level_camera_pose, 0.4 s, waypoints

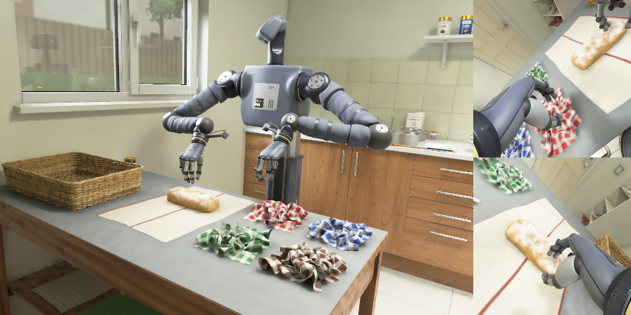R -151 373 1352, 0 100 -1, -41 -1 -91, 39, tips 15 18 124, 24 71 126, 6 74 125, -10 40 66, -21 39 60. L 121 334 1258, 0 100 0, 71 0 70, 39, tips 15 -19 124, 24 -71 126, 6 -74 125, -10 -40 66, -21 -39 60. Base. Camera 463, 1 21 98, 100 -4 0
R462593588500600499459499409039t500500500i500500500m500500500r500500500l500500500 L530584564500600500571500570039t500500500i500500500m500500500r500500500l500500500 B500500500

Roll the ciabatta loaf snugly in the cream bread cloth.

R461593599500600500471500404028t500506500i500496500m500494500l500500501 L526589571500600500579500561028t500494500i500504500m500506500
